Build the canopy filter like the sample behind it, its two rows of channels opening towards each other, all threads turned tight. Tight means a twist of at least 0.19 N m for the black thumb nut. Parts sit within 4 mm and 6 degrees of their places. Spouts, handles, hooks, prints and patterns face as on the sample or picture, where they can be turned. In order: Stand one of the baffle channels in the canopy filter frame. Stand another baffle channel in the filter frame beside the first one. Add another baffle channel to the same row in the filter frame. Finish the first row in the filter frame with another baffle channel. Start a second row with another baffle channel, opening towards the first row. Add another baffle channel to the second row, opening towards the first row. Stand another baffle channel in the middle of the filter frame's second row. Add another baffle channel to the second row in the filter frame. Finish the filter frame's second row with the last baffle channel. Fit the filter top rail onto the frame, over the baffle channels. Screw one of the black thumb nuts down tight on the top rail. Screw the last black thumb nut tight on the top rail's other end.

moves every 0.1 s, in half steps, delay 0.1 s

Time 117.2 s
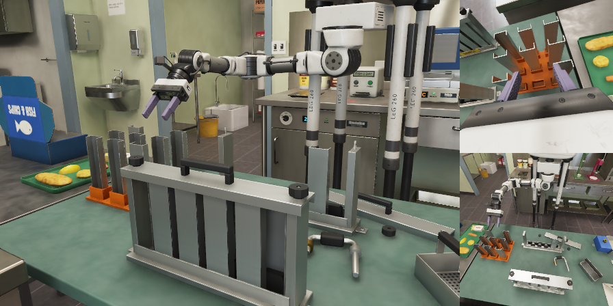C515 R438544520459563435415498552065e514518631

R453508528
R479504512
R496502504
hold
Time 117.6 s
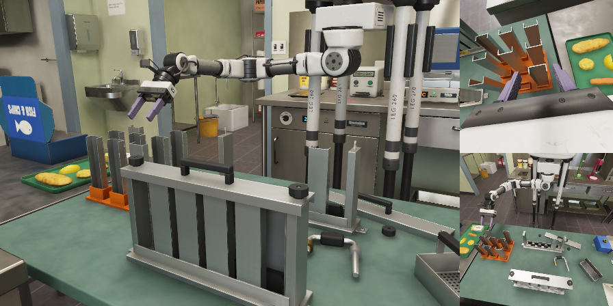C515 R428546526458563434415498552065e514520629

hold
R497512494
R491524487
R490534481
R490536481
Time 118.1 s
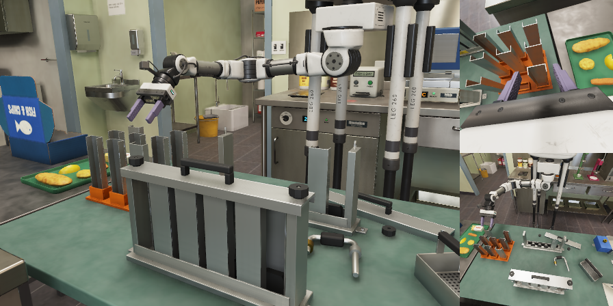C515 R427548525458563435415498552065e513521628

R490534481
R489530485500502500500
R495518490
R498508496
